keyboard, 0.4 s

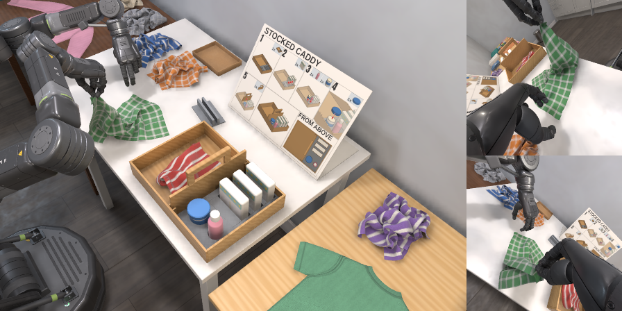R -390 758 892, 0 100 0, 72 0 70, 0, tips 15 42 124, 24 45 124, 6 48 126, -10 43 56, -22 42 51. L -355 870 1103, 0 100 0, -42 0 91, 49, tips 15 -15 124, 24 -79 126, 6 -79 126, -10 -40 66, -21 -39 59. Base. Camera 1805, 1 76 65, 100 -1 0

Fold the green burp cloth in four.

R> f3 s2 L> d5 f5 s4 e3
